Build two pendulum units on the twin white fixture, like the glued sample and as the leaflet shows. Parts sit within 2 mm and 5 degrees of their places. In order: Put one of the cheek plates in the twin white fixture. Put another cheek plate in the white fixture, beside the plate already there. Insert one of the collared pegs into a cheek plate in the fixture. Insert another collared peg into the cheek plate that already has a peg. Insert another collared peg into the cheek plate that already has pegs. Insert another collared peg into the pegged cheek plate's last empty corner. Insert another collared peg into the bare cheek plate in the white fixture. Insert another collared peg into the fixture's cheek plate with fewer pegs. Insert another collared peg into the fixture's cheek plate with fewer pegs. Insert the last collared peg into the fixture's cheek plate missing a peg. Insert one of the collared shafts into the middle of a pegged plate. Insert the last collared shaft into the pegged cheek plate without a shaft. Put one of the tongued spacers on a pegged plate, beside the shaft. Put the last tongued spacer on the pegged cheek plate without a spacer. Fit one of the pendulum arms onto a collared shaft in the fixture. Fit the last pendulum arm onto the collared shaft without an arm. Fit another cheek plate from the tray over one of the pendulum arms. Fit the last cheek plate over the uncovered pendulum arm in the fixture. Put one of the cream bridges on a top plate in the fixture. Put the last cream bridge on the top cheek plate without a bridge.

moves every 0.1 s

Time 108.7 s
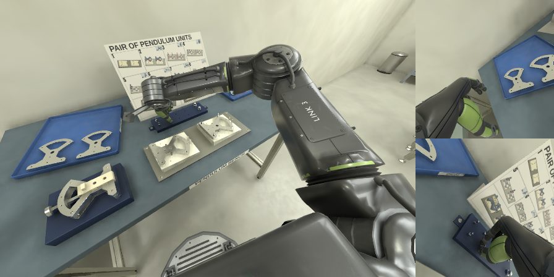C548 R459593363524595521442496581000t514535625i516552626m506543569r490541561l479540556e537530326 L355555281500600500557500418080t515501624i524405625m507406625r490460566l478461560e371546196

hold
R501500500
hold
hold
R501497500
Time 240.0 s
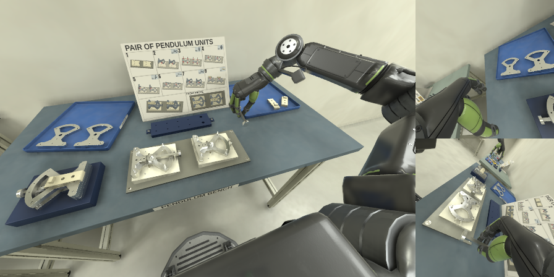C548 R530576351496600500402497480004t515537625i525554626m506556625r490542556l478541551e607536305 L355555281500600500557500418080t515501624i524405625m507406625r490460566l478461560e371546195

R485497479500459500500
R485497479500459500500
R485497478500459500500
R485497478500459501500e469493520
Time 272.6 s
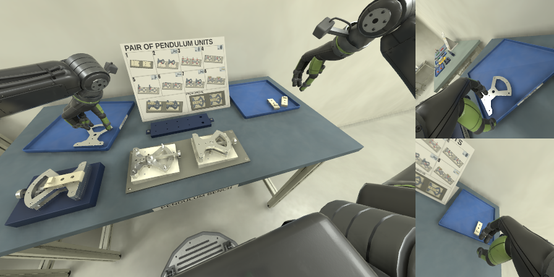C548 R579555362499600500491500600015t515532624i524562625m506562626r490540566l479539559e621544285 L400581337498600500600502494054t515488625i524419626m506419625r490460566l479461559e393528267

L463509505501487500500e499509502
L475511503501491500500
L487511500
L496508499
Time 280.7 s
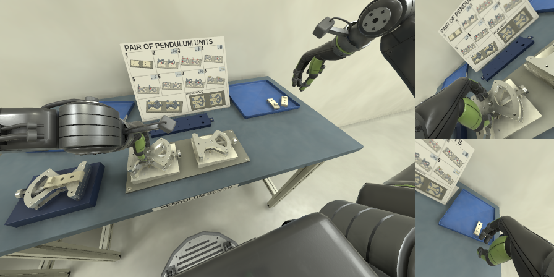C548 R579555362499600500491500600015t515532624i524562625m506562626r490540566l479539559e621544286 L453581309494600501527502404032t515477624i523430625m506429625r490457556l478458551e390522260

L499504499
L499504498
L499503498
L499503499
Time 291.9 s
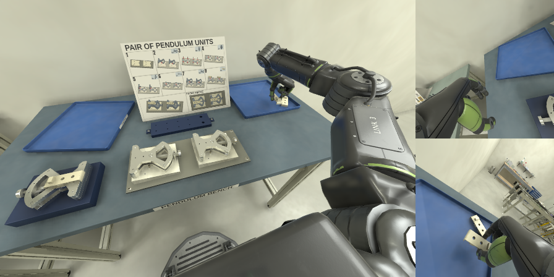C548 R583587397505600501599495516013t515528624i515568625m506545563r490542556l478541551e585540321 L355555281500600500557500418049t515486624i524421626m506421625r490460566l478461559e371545195

R486481490499495501500
R475484482499490501500
R464490473499486502500e515492490
R456495468500483503500e515493490
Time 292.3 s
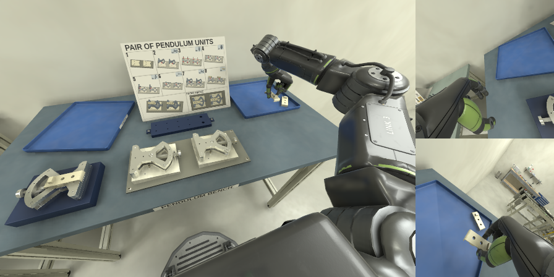C548 R572580390503600501595497529013t515528624i515568625m506545563r490542556l478541551e589537319 L355555281500600500557500418049t515486624i524421626m506421625r490460566l478461559e371545195

R453496466499482503500
R452496466499481503500
R452496467499481503500
R452497466499481503500
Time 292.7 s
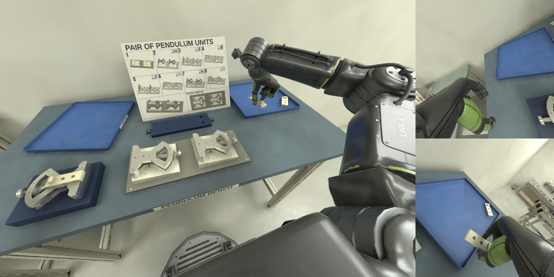C548 R552579376499600501584500554013t515528624i515568625m506545563r490542556l478541551e593536317 L355555281500600500557500418049t515486624i524421626m506421625r490460566l478461559e371545195

R452497466499481503500e495495502
R452496466500481503500e491493504
R451496466500481504500e488488504
R451497466500481504500e485484504
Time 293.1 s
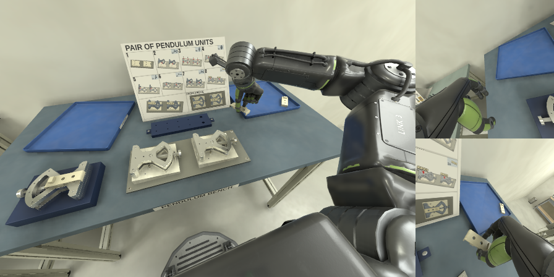C548 R531578361495600501565503576013t515528624i515568625m506545563r490542556l478541551e589533318 L355555281500600500557500418049t515486624i524421626m506421625r490460566l478461559e371545195

R452497467500481503500e482487506
R453496467501481503500e479491508 L501498500
R453496467501482503500e476493509
R452497466501482503500e473492509
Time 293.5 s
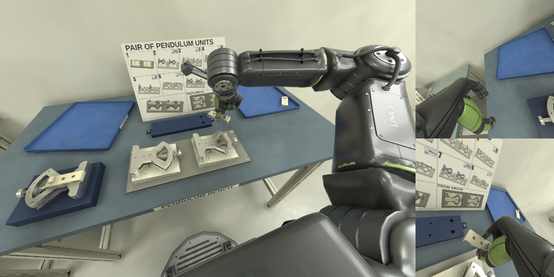C548 R510576347491600501541503591013t515528624i515568625m506545563r490542556l478541551e580528321 L355555281500600500557500418049t515486624i524421626m506421625r490460566l478461559e371545195

R453497466501481503500
R453496467501481504500
R453496467501481504500
R453496467502481504500e464492504
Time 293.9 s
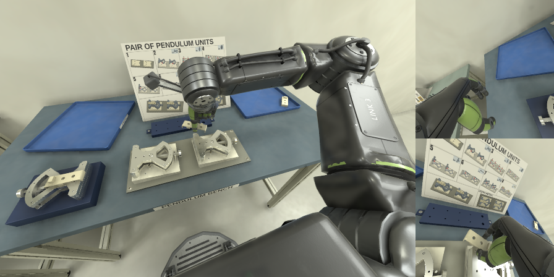C548 R489575332487599499514503599013t515528624i515568625m506545563r490542556l478541551e566526325 L355555281500600500557500418049t515486624i524421626m506421625r490460566l478461559e371545195

R453496466503482503500
R454496467503482503500
R454497467502482503500
R458499470502483503500
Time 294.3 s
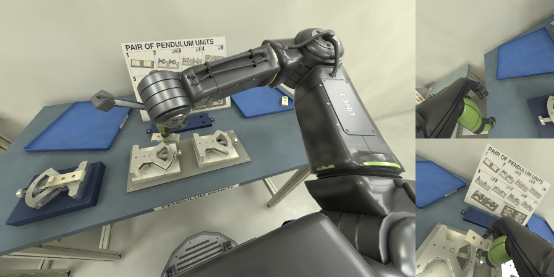C548 R468574318483599499487498599013t515528624i515568625m506545563r490542556l478541551e549523325 L355555281500600500557500418049t515486624i524421626m506421625r490460566l478461559e371545195

R465503476502486503500e470500498
R476507483502491503500
R487510491501496502500
R496508497500498501500
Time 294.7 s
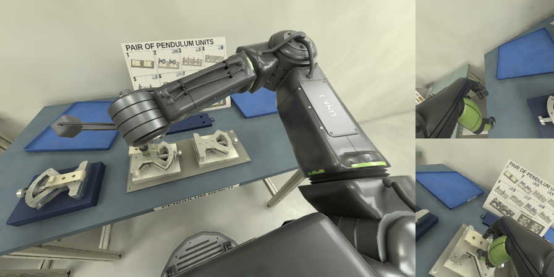C548 R456577310481598499473495596013t515528624i515568625m506545563r490542556l478541551e539524325 L355555281500600500557500418049t515486624i524421626m506421625r490460566l478461559e371545195

R500503500
hold
hold
hold
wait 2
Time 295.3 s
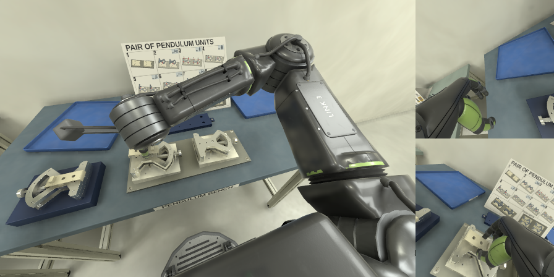C548 R456578310480598499472495596013t515528624i515568625m506545563r490542556l478541551e539525325 L355555281500600500557500418049t515486624i524421626m506421625r490460566l478461559e371545195

hold
hold
hold
hold
R502499500
hold
R501499500
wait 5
R501500499
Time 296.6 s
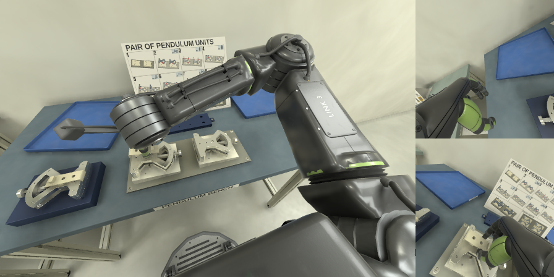C548 R456578310480598499472495596013t515528624i515568625m506545563r490542556l478541551e539525325 L355555281500600500557500418049t515486624i524421626m506421625r490460566l478461559e371545195

R500502499501501499500
R500504499t500509497i502489497r500501499
R500505499500501498500
R500504500
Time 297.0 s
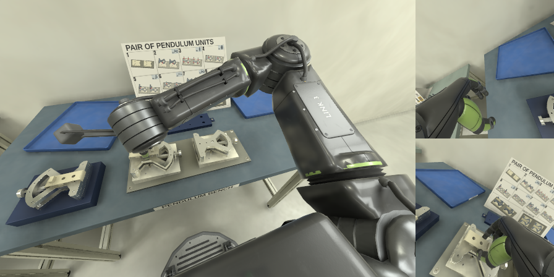C548 R455580310482598500473495596013t515528624i515567625m506545563r490543556l478541551e537525325 L355555281500600500557500418049t515486624i524421626m506421625r490460566l478461559e371545195

R500503500
R501503499
R502503499
R501502499
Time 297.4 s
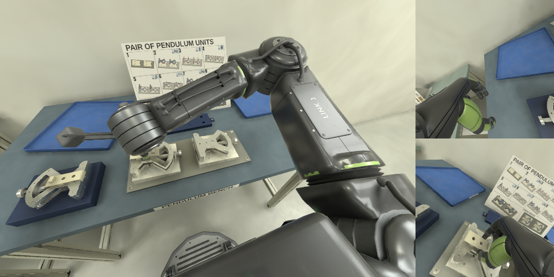C548 R455582310483598500473496596013t514527624i516567625m506545563r490543556l478541551e536526325 L355555281500600500557500418049t515486624i524421626m506421625r490460566l478461559e371545195

R500500499
R499499499
R499499499t502511498i501491498
R499499499501500499500
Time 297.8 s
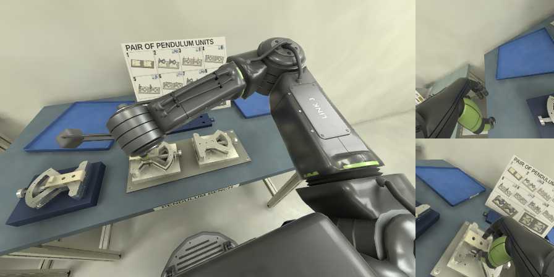C548 R455582310483598500473496596013t514527624i516567625m506545563r490543556l478541551e535527325 L355555281500600500557500418049t515486624i524421626m506421625r490460566l478461559e371545195

R499500499501500497500
R499500499501500496500
R499500499502500496500
R500501499501500496500
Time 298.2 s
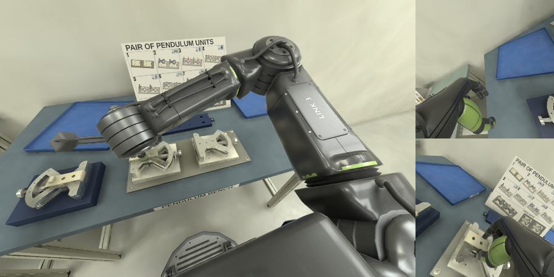C548 R454582310488599502473495596013t515528624i515567625m506545563r490543556l478541551e532526324 L355555281500600500557500418049t515486624i524421626m506421625r490460566l478461559e371545195

hold
hold
hold
Rt501505499i501495499
Rt499500500i500499500
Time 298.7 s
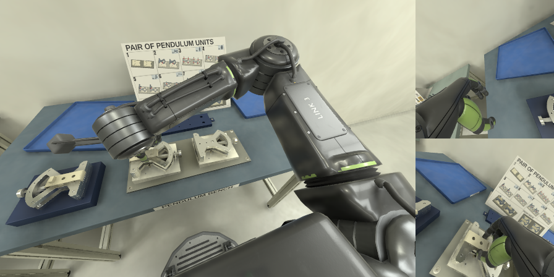C548 R454583310490599502473496596013t515528624i516567625m506545563r490543556l478541551e531525323 L355555281500600500557500418049t515486624i524421626m506421625r490460566l478461559e371545195

Rt500498500i500502500
Rt500496500i500504500
Rt501493500i500506500m500499503r500499502l500499502
Ri500504500m500499506r500497503l501497503
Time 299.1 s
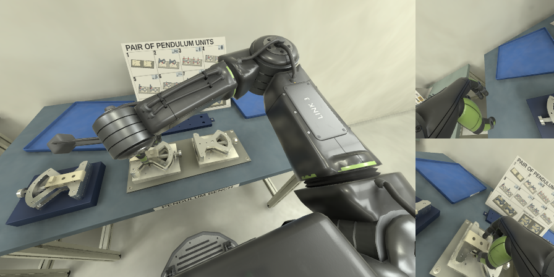C548 R454583310490599502473496596020t515523625i515572626m506544564r490542556l478541551e531526323 L355555281500600500557500418049t515486624i524421626m506421625r490460566l478461559e371545195

Rm500500506r500498506l501498505
Rt500499500m500500506r500499504
Rm500500505l500500502
Rm500500504r500500502l500500502
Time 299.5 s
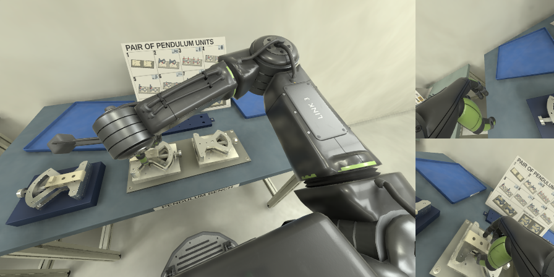C548 R454583310490599502473496596024t515520625i515574625m506544572r490540562l479539556e531526323 L355555281500600500557500418049t515486624i524421626m506421625r490460566l478461559e371545195

Rr500500502
Rr500500502
Rr500500502l501500502
Rt500506500i500495500r500500503
Rr500500502
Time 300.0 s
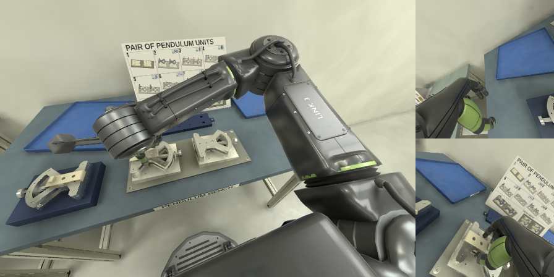C548 R454583310490599502473496596020t515523625i516571626m506544574r490540566l479539559e531526323 L355555281500600500557500418049t515486624i524421626m506421625r490460566l478461559e371545195

Rt500505500i500495500l500500501
Rt500505500i500495500
Rt500504500i500495500
Rt500501499i500498499
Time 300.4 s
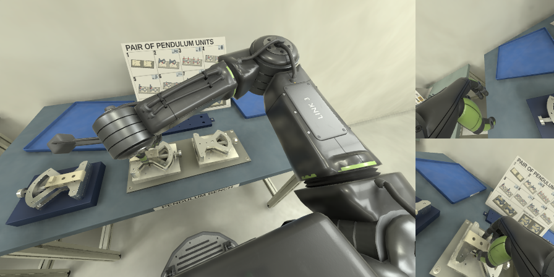C548 R454583310490599502473496596015t515526625i515568626m507544574r490540566l479539560e531526323 L355555281500600500557500418049t515486624i524421626m506421625r490460566l478461559e371545195

Rt500506498i500494498m500500499r500500499l500501499
Rt501510497i501490497m500500497r500500497l501500497
Rl501500497
Rm500500497r500500497l501500497
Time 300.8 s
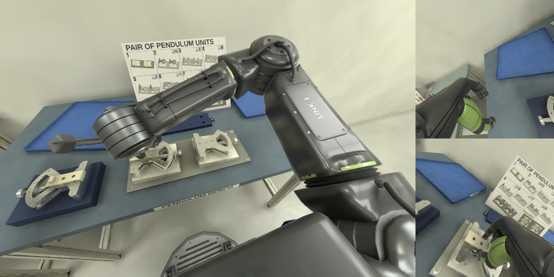C548 R454583310490599502473496596013t515527624i515567625m507544571r490540563l479539557e531526323 L355555281500600500557500418049t515486624i524421626m506421625r490460566l478461559e371545195

Rm500500497r500500497l501500497
Rm500500497r500500497
Rm500500497r500500497l500500498
hold
R501499500m500500497r500501497l500501498
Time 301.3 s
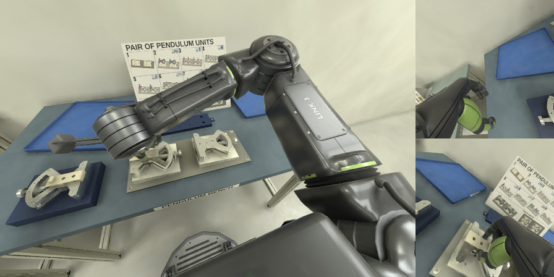C548 R454583310490599502473496596013t515527624i515567625m507544567r490540559l479539554e531526323 L355555281500600500557500418049t515486624i524421626m506421625r490460566l478461559e371545195

hold
R501499501m500500497
Rt500509498m500501498r499501499l500501499
hold
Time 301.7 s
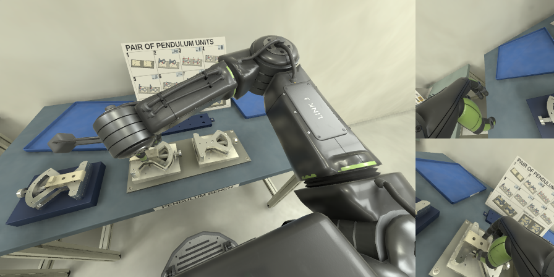C548 R454583310490599502473496596013t515527624i515567625m507544563r490541557l479540552e531526323 L355555281500600500557500418049t515486624i524421626m506421625r490460566l478461559e371545195

hold
Rr500501499l500501499
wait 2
Rt500504499i501495499
Rt499500500i500499500
Rt500498500i500502500l500500501
Rt500496500i500504500
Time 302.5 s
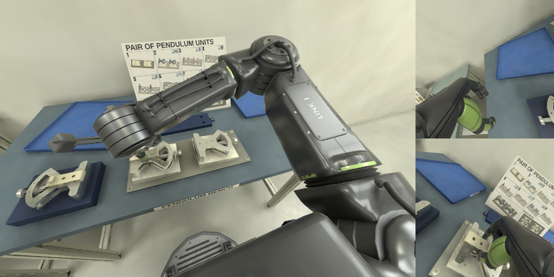C548 R454583310490599502473496596016t515526624i515568625m507545563r490542556l478542551e532526323 L355555281500600500557500418049t515486624i524421626m506421625r490460566l478461559e371545195

Rt500496500i500505500
Ri500503500
Rt500497500m500499504r500499504l500500501
Ri500501500m500500506l501498504
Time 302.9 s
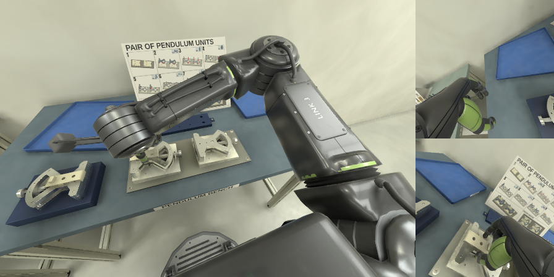C548 R454583310490599502473496596022t515522624i515572625m507545564r490542557l478542552e532526323 L355555281500600500557500418049t515486624i524421626m506421625r490460566l478461559e371545195

Rm500500506r500497504
Rm500500506r500499505l501497504
Rm500499505l501498503
Rr500501503
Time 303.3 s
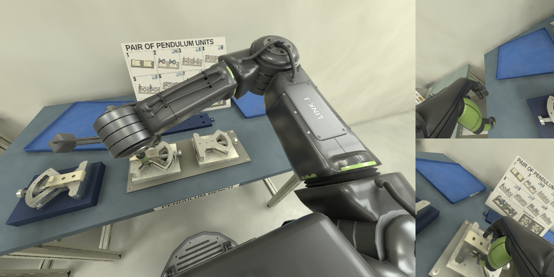C548 R454583310490599502473496596023t515521624i515573625m507544572r490540564l479538557e532526323 L355555281500600500557500418049t515486624i524421626m506421625r490460566l478461559e371545195

Rr500500502l500500502
R501495500t500487500i500512500r500500502
R502488499t500476500i500524500l500501501
R507480502t500478500i500522500
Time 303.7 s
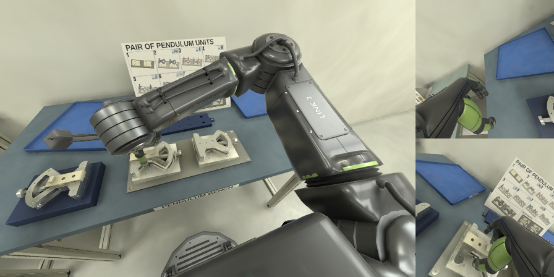C548 R454580310490599502473496596049t515503625i515591626m507544574r490540566l479539559e532525323 L355555281500600500557500418049t515486624i524421626m506421625r490460566l478461559e371545195

R515475506500501500500t500487500e517485498
R527480513500503500500
R540490522500504500500
R549498529499506499500
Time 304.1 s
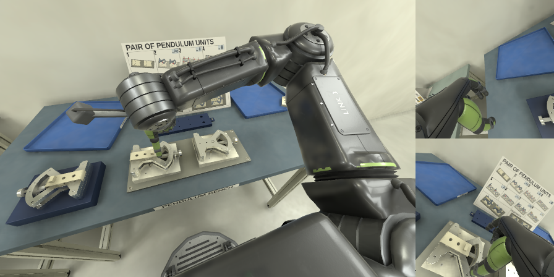C548 R467573318490599502478496597061t515495625i515598625m507544574r490540566l479539559e545521324 L355555281500600500557500418049t515486624i524421626m506421625r490460566l478461559e371545196

R553501533499507499500
R554502533499506499500e555508497
R554502533500506498500e556508493
R554502532500507498500e554512490
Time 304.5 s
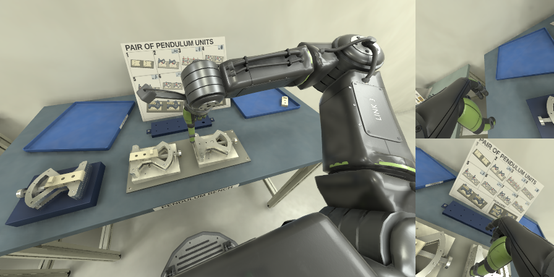C548 R490574332492600502487497599061t515495625i515598625m507544574r490540566l479539559e569525324 L355555281500600500557500418049t515486624i524421626m506421625r490460566l478461559e371545195

R554502532499507499500e552512485
R554502533499506499500
R554501533500506499500
R554502533500507499500
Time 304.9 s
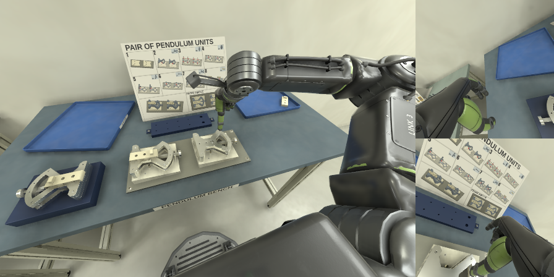C548 R513575347493600501497499600061t515495625i515598625m507544574r490540566l479539559e591532316 L355555281500600500557500418049t515486624i524421626m506421625r490460566l478461559e371545195

R554502533500507499500
R554502533500507498500e533512477
R554501533500507499500e528509477
R554501533500507499500
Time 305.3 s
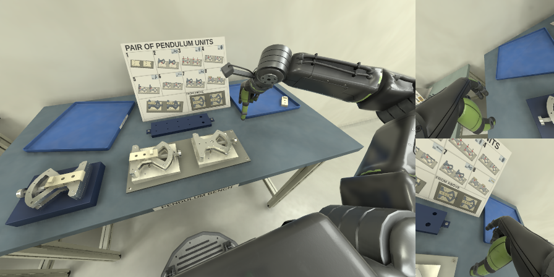C548 R536577361494600501507499600061t515495625i515598625m507544574r490540566l479539559e606537307 L355555281500600500557500418049t515486624i524421626m506421625r490460566l478461559e371545195

R554502533500506499500
R553502533500506499500
R553502533500507498500
R553502533500507498500
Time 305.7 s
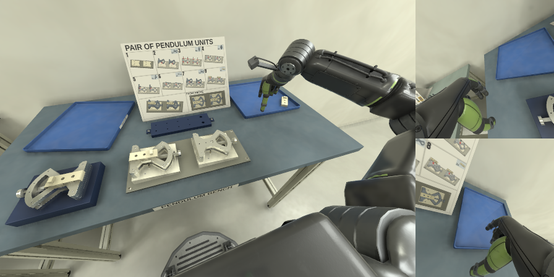C548 R559578376497600500517500599061t515495625i515598625m507544574r490540566l479539559e612542301 L355555281500600500557500418049t515486624i524421626m506421625r490460566l478461559e371545195

R554502533500507499500
R553502533500507499500e502500497
R553502532500507499500e499498501
R552501532501506499500e496498505
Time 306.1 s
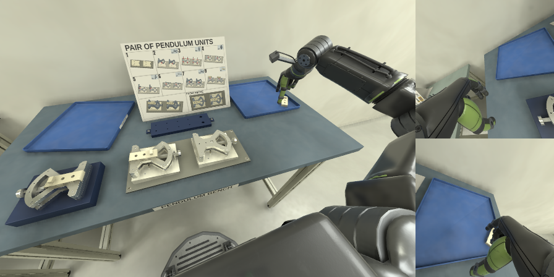C548 R582579390498600500526501596061t515495625i515598625m507544574r490540566l479539559e613543300 L355555281500600500557500418049t515486624i524421626m506421625r490460566l478461559e371545195

R551502532501506499500
R546503530501506498500
R538507524501505498500
R525510516501504499500
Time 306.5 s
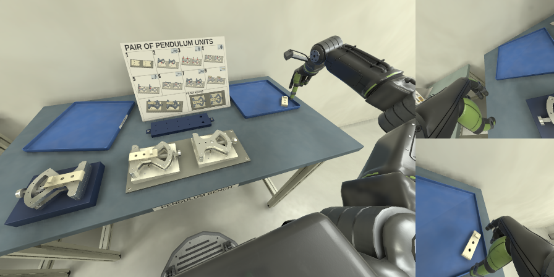C548 R601582402500600500534500594061t515495625i515598625m507544574r490540566l479539559e609542304 L355555281500600500557500418049t515486624i524421626m506421625r490460566l478461559e371545195

R512511508
R503508503
hold
R500500500
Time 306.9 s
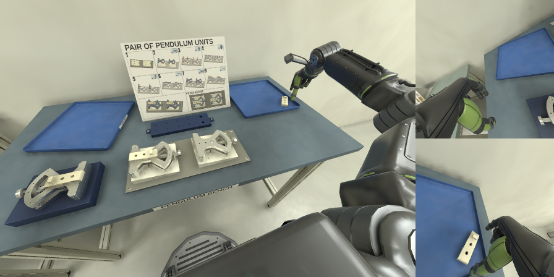C548 R603585403500600501535500594061t515495625i515598625m507544574r490540566l479539559e608543305 L355555281500600500557500418049t515486624i524421626m506421625r490460566l478461559e371545195

hold
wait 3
R498499499
hold
hold
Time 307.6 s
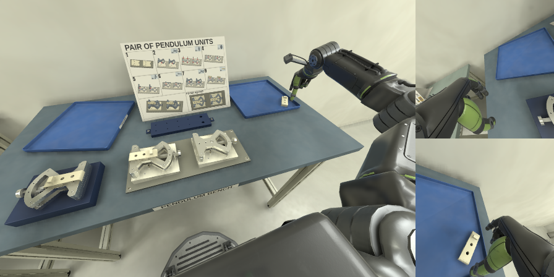C548 R602585403500600501535499594061t515495625i515598625m507544574r490540566l479539559e608543305 L355555281500600500557500418049t515486624i524421626m506421625r490460566l478461559e371545195

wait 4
R496502500
R491508502
R489516503
R490521503499500500500
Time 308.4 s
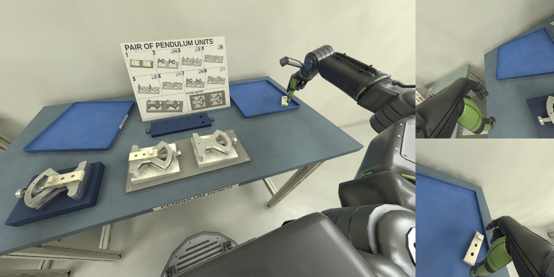C548 R599589404500600501535500594061t515495625i515598625m507544574r490540566l479539559e607544306 L355555281500600500557500418049t515486624i524421626m506421625r490460566l478461559e371545195

R494518501
R498512500
R500505499
hold
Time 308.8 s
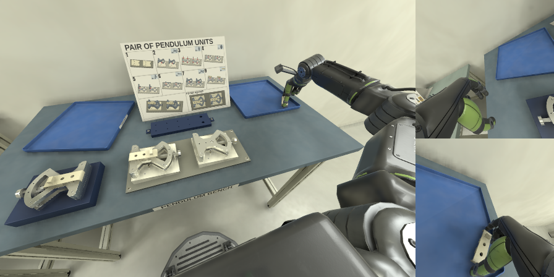C548 R598595405500600500535500594061t515495625i515598625m507544574r490540566l479539559e606546307 L355555281500600500557500418049t515486624i524421626m506421625r490460566l478461559e371545195

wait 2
Rt500504500i500495500
hold
Rt500504500i500496500
Rt500504500i500495500
Rt500499500i500499500
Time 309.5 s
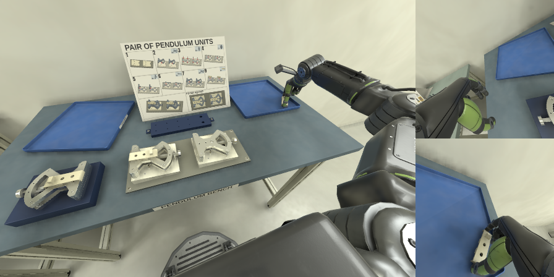C548 R598595405500600500535500594054t515499625i515593625m507544574r490540566l479539559e606546307 L355555281500600500557500418049t515486624i524421626m506421625r490460566l478461559e371545195

Rt500504501i500496501r500500499
Rt500509501i500492501m500500497r500500497l500500498
Rt500511501i500490501l501500497
Rm500500497r500500497
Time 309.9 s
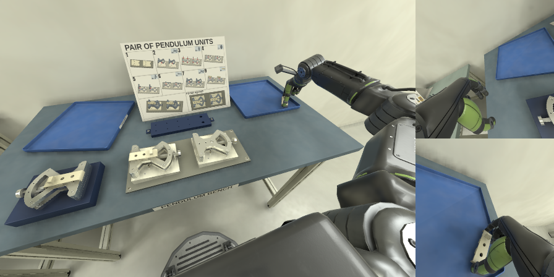C548 R598595405500600500535500594053t515500625i515592626m507544571r490540564l479539557e606546307 L355555281500600500557500418049t515486624i524421626m506421625r490460566l478461559e371545195

Rm500500497r500500497l501501497
Rm500500497r500500497
Rm500500497r500500497l500500498
Rm500500497r500501497l500500498
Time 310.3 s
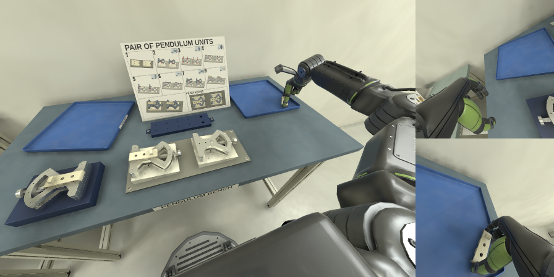C548 R598595405500600500535500594053t515500625i515592626m507544568r490540560l479540554e606546307 L355555281500600500557500418049t515486624i524421626m506421625r490460566l478461559e371545195

R500496499
R500489499m500500497r500501498l500501498
R500485500
R500485500e499492499
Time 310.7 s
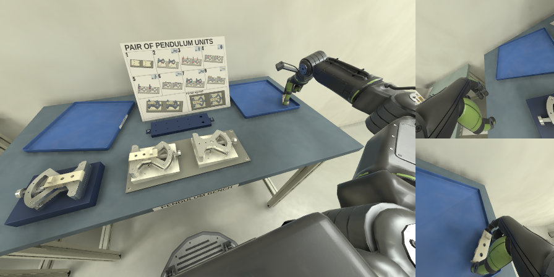C548 R598592405500600500535500594053t515500625i515592626m507544564r490541558l479541552e606545307 L355555281500600500557500418049t515486624i524421626m506421625r490460566l478461559e371545195

R500489499m500501499r499501499l500501499
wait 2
Rr500501499
hold
R500495499
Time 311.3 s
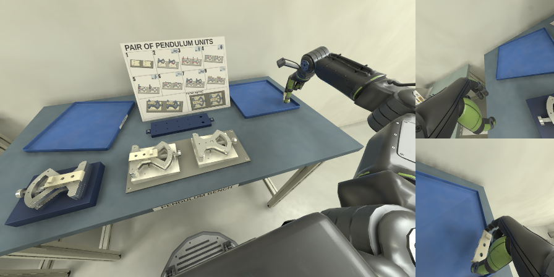C548 R598589405500600500535500594053t515500625i515592626m507545563r490542556l478542551e606543307 L355555281500600500557500418049t515486624i524421626m506421625r490460566l478461559e371545195

R500488499
R496482496501501500500
R489480491500503500500
R479483482500506501500
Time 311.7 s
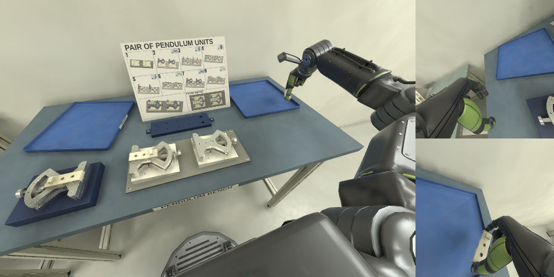C548 R596583403500600500537500593053t515500625i515592626m507545563r490542556l478542551e607542306 L355555281500600500557500418049t515486624i524421626m506421625r490460566l478461559e371545195

R468489473500509502500
R460495466499511502500
R456496464499512502500
R455496463498513502500e498494501
